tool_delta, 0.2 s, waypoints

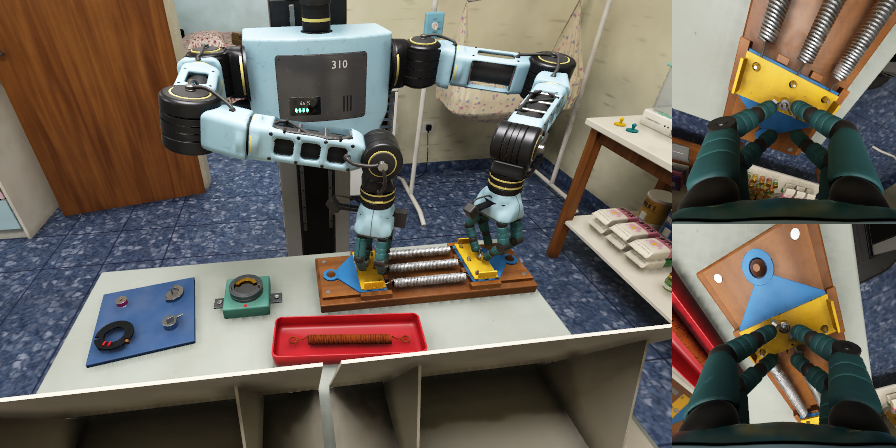R 66 492 592, -1 100 0, 29 0 96, 14, tips 19 -15 131, 19 15 131, -19 15 131, -19 -15 131. L 300 493 635, 0 100 0, -52 0 85, 14, tips 19 15 131, 19 -15 131, -19 -15 131, -19 15 131. Base. Camera 535, -1 56 83, 100 1 0

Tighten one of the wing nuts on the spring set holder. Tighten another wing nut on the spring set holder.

R503489501499499573500i500500500m500500500r500500500 L504489501500500572499i500500500m500500500r500500500 B500500500
